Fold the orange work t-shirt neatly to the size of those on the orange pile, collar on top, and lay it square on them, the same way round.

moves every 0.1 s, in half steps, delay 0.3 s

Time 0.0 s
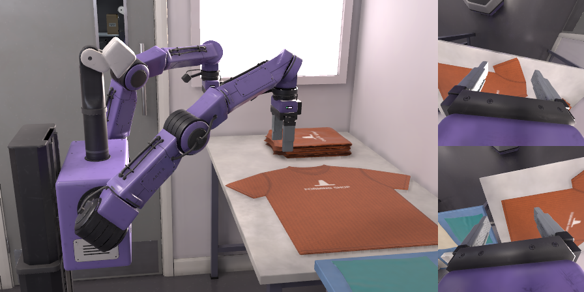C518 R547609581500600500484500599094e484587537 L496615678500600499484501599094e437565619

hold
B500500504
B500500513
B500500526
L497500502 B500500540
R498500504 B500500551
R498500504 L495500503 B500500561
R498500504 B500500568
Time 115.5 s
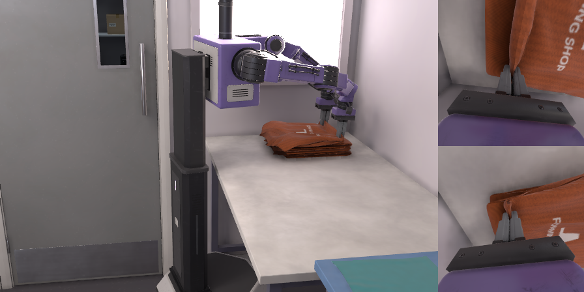C518 R641667789494600499402494483006e604587720 L633667840495600499402494483009e565568827

hold
hold
hold
R507496503500500497500 L506498501
R510492503 L511494502
R515490504499498496500 L514492502500500497500
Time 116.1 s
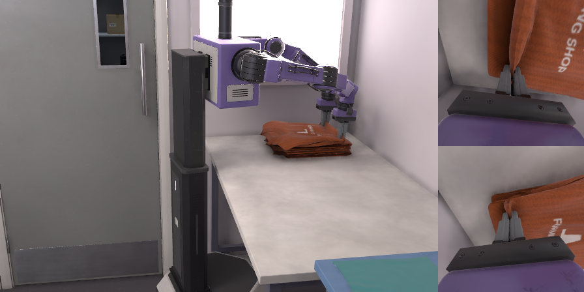C518 R642668789495600499401495484006e604587721 L634668840495600499401495483009e565571827

R518492505 L517492503
R521494505501500494500 L520494503501500494500
R521498505e495508511 L520498503
R520502503501500494500e495510506 L520502503501500494500
R516504501501500494500 L517504503501500494500
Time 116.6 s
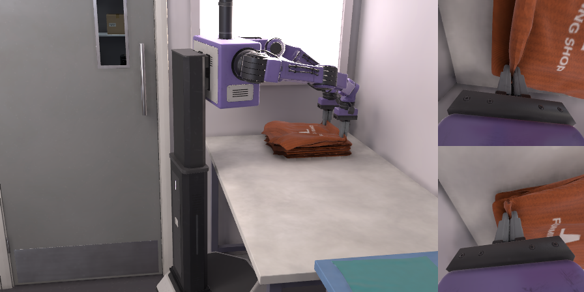C518 R644667790497600499401497483006e604587722 L636667840496600499401496484009e565572827

R510504500
L506502501
hold
hold
hold
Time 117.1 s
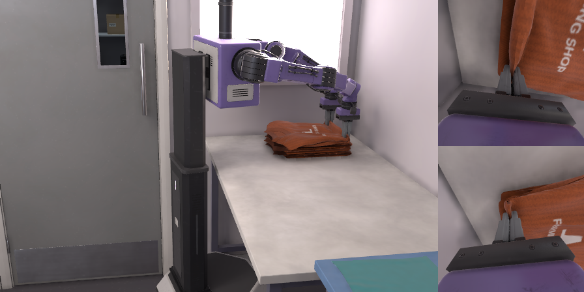C518 R648667790500600500401500483006e603588723 L639667841500600500401500484009e565575827

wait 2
R501500502500500500514 L503500500500500500512
R506500501 L507500500
R511500502500500500515 L511500502500502500522
R514498502 L516498501
R515498504 L516498501
R511496502 L514496502
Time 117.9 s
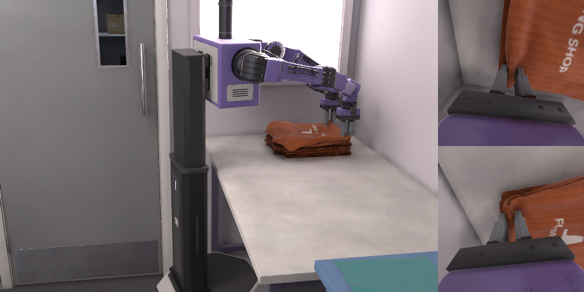C518 R648667790500600500401500483020e603588724 L640667841500600500401500484021e565576827

R508496501 L508496501
R506490501502500499500 L506490501500500497500
R507482500 L506484501
R507474500500500497500 L506474501500500497500
R507468500500500497500 L506468501500500497500
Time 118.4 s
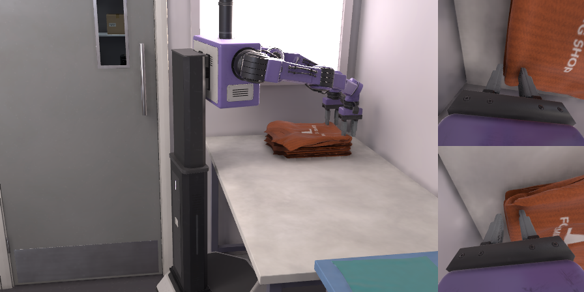C518 R650667791500600500401500484035e602589727 L642667842500600500401500484035e565583827

R504462502499500496500 L504460499500500497500
R501454502 L503454500500500497500
R497442500500500497500 L497442500500500497500
R490432497502500499503 L490432500500500497503
R480430497e515464462 L482428498500500500500
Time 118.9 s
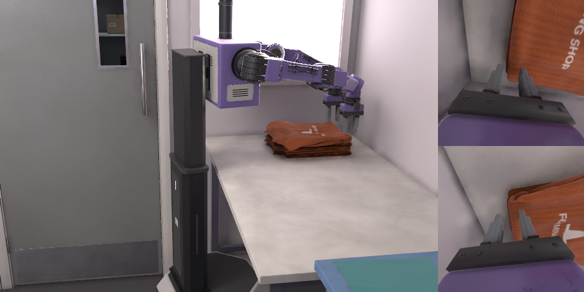C518 R652662791502600500401502484035e603586725 L643662842502600500401502484035e565577827

R471432494 L470430496
R461438493500500503500 L462438495
R455444492 L455444495
R447452491 L447452494
R441458490500500503504 L440458491500500503504
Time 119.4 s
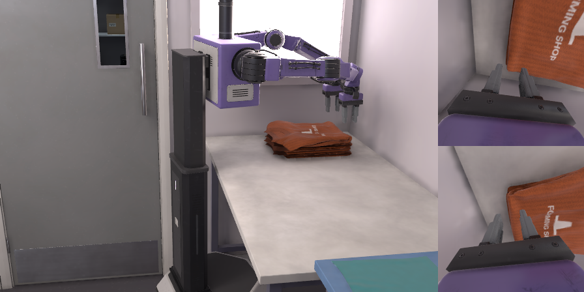C518 R650650791503600501401503484038e606578719 L642650841503600501401503485038e564560827

R436464489e506474464 L434464490
R433468488e505476465 L431468490
R430474488e503476466 L429472489500498503500
R428478487e502474472 L427476490
R426482489e500476473 L426480489
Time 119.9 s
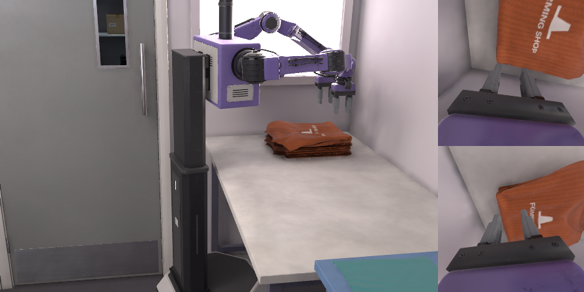C518 R639639789502600501401502484042e607570711 L631639840503600500401503485042e558542825

R426484489500500503504e500480476 L426484489500500503504
R425486487e499482478 L426488489
R428488487e499484481 L426490489500500503504
R429492486e498484484 L429492489
R432494487e498484487 L431494490
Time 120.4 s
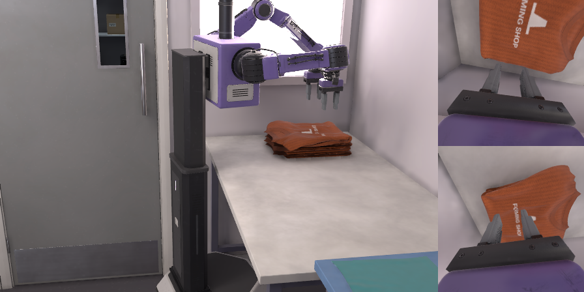C518 R624634787502600501401502484046e608565705 L616634837502600500401502484043e550528822

R434496490500500503500e499488491 L434496490
R437498491498500504504e498490494 L439498489500500503503
R445498492e499494498 L445498492
R455500492 L455498492
R472500495 L470498496
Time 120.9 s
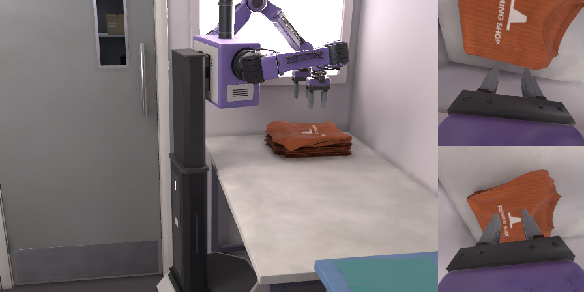C518 R611632784501600501401502484046e608562701 L603633835501600500401501484047e542520820

hold
hold
hold
R500500500
hold
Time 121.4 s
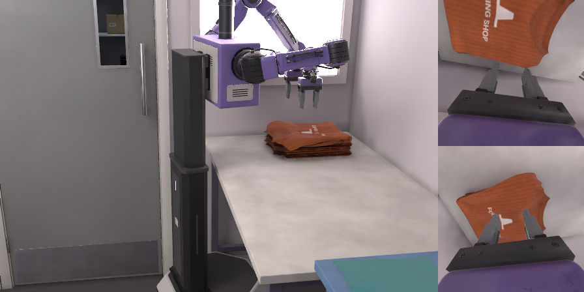C518 R601632783500600500401500484050e607561700 L593632833500600500401500484050e537516819

R499500498501502502500
R498500494502504503500
R499500491505506507500
R498500487506510508500
R496502483508512511500
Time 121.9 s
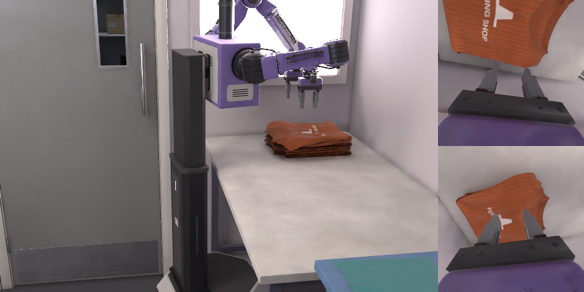C518 R601632783499600500401499484050e607561700 L593632833500600500401500484050e537516819

R495502479510516515500
R494502475512518516500
R495502472514522520500
R494504467516524523500
R493506466517526525500
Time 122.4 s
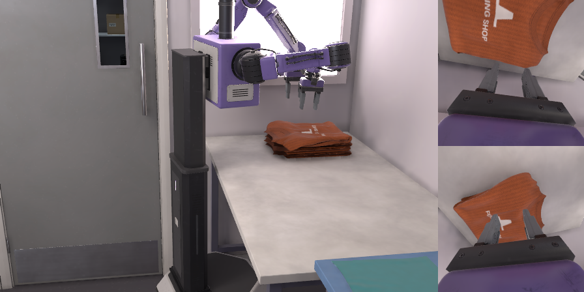C518 R601633779492600506401493492050e608562695 L593632833500600500401500484050e537516819

R493506463518528526503
R493506463518528526500e480534419
R493508463518528526500e474538415
R492508464520528528500
R492510464520530528500
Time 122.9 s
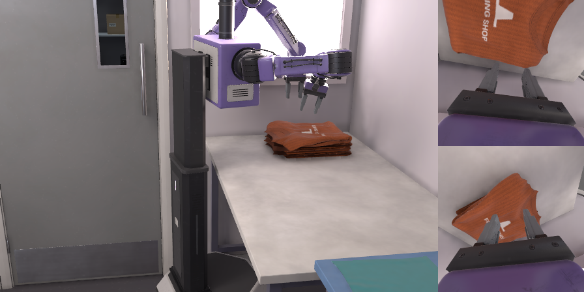C518 R599634773479596520403477508053e606567681 L593632833500600500401500484050e537516819

R492510464520530528500
R490512465518530526500
R491512467518528526500
R491514467518528526500
R493516469520528528500
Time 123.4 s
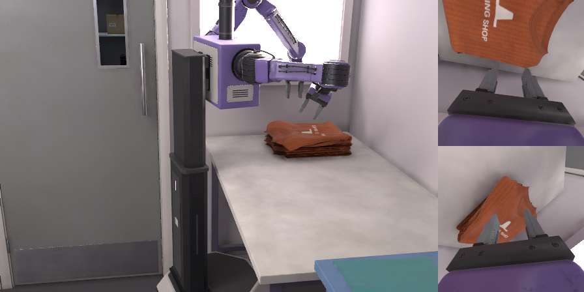C518 R598635765467586539413457523053e600574664 L593632833500600500401500484050e537517819

R493518469520530528503
R494520470520530528500
R494522470518530526500
R493524473518528526500
R491526477518528526500
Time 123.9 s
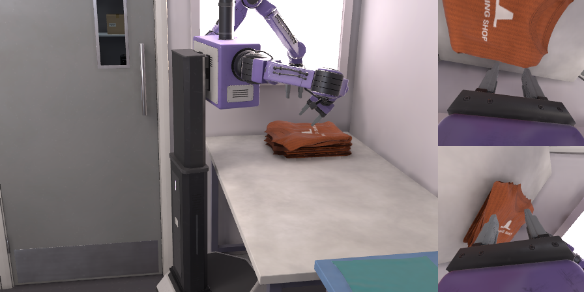C518 R596639759462573557429437532056e591579651 L593632833500600500401500484050e537517819

R492528479520528528500
R493530480520530528500
R495530482520530528500
R496532483518530526503
R497534485520530525500
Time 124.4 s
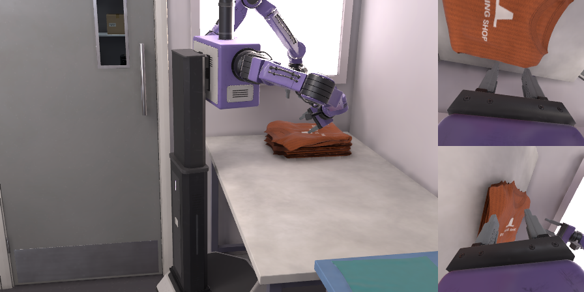C518 R595644753463556574450421535056e582582643 L593632833500600500401500484050e537517819

R498536490520530525500
R499536491518530526500
R500536493518528526500
R501534494517526525500
R502532496515524521500
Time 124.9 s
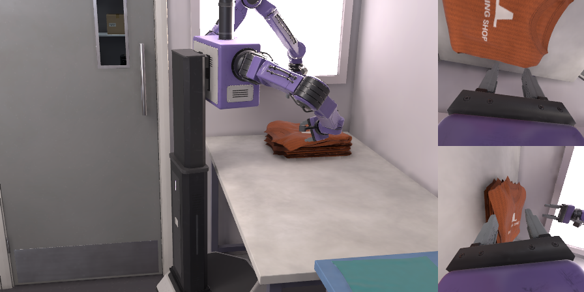C518 R594650751470540587471410532059e577585639 L593632833500600500401500484050e537517819

R500530497513522518500
R500528497509516513500
R499524498506510508500
R500520500
R500516500
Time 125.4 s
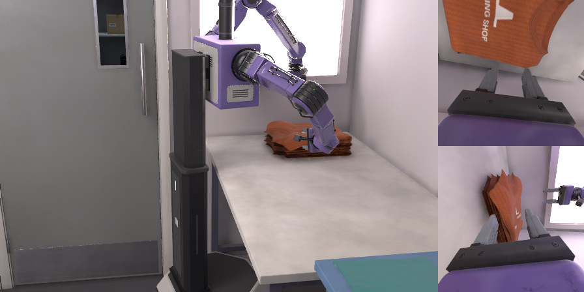C518 R594657749482524595493403523059e576589640 L593632833500600500401500484050e537517819

R500512500
hold
hold
hold
R498500501500500500496
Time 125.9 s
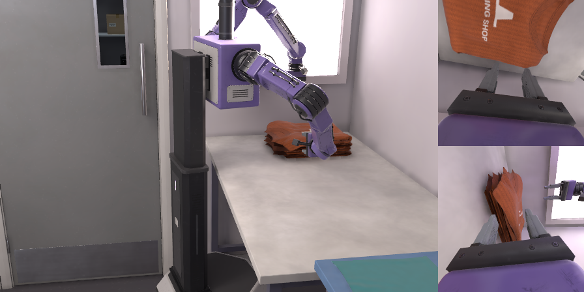C518 R594661749484522596496402522059e576591641 L593632833500600500401500484050e537517819

R500502503
R498506504500500500495
R497510507
R496512508
R496512508
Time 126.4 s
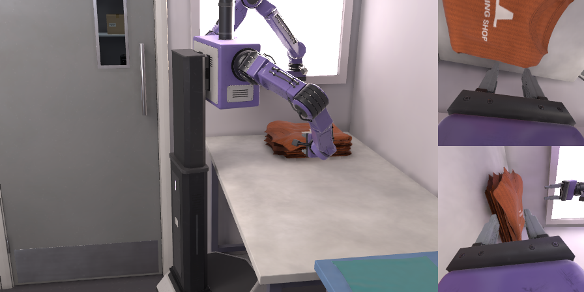C518 R594661749484522596496402522050e576592641 L593632833500600500401500484050e537517819

R496512508500500500494
R496512508
R497512510
R497512510
R497510510
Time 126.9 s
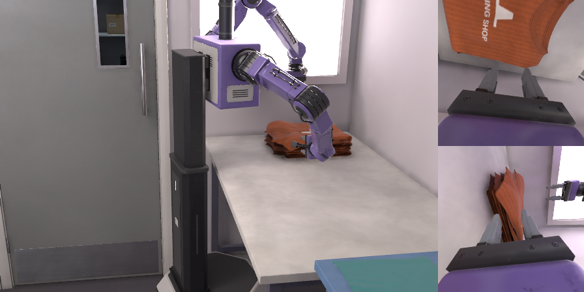C518 R593664751484522596496402522044e577593642 L593632833500600500401500484050e537517819

R497510510
R497510510
R498510511
R498510511e500512507
R496510512e500512507
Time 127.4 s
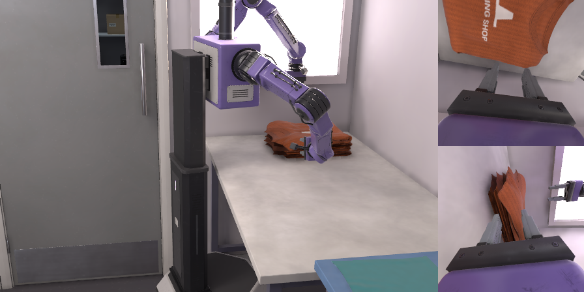C518 R593666753484522596496402522044e579595644 L593632833500600500401500484050e537517819

R496508512e500512507
R496508512e502510506
R496506512
R496506512
R496506512
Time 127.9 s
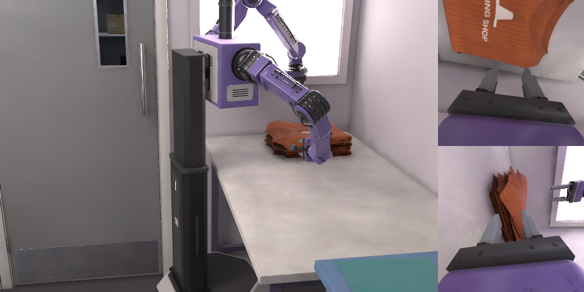C518 R592668755484522596496402522044e579598645 L593632833500600500401500484050e537516819

R498504514
R498504514
R498504514
R496502515
R496502515500498500500
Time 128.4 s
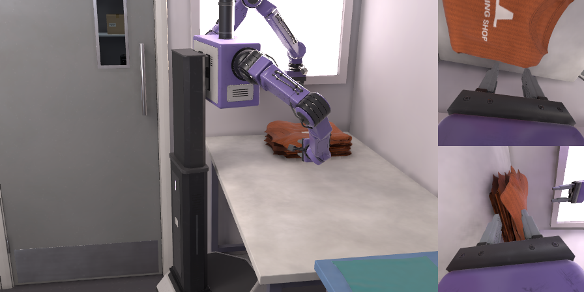C518 R591669758484522596496402522044e580600647 L593632833500600500401500484050e537516819

R496502515
R498502514
R498502514
R498500514
R496500515
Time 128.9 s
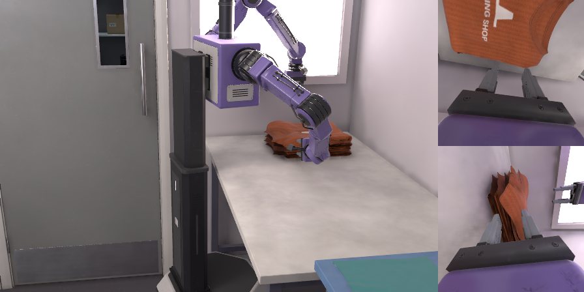C518 R591670761484522596496402522044e581601649 L593632833500600500401500484050e537516819

R496500515
R496500515
R499500516
R499500516
R499500516
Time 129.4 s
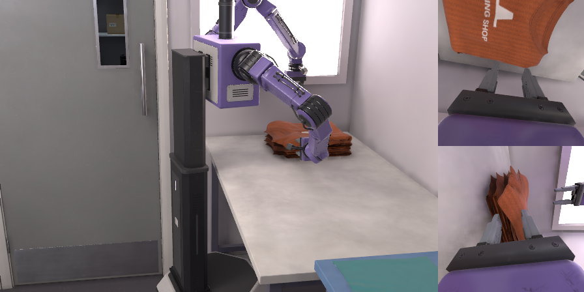C518 R590670764484522596496402522044e582603650 L593632833500600500401500484050e537516819

R498500514
R498500511
hold
hold
hold
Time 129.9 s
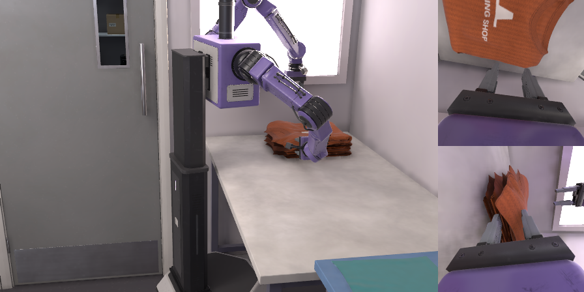C518 R590670767483522596496402522044e583604652 L593632833500600500401500484050e537516819

R500500500500500500486
R498498501
R498496501500500500472
R500494503
R500492503
R500494503
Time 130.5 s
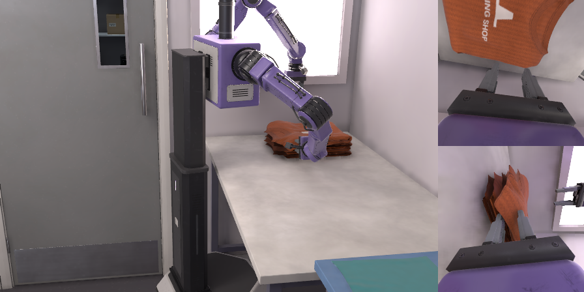C518 R590670768484522596496402522030e583604652 L593632833500600500401500484050e537516819

R500496503
hold
R498500501500500500493
R500500500500500500493
R500500500500500500494
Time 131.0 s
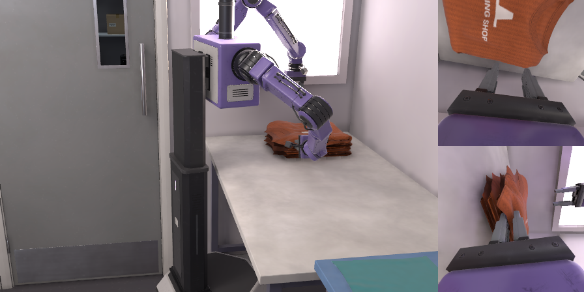C518 R589669768484522596496402522015e583604652 L593632833500600500401500484050e537516819

hold
hold
hold
hold
R500500500500500500490
hold
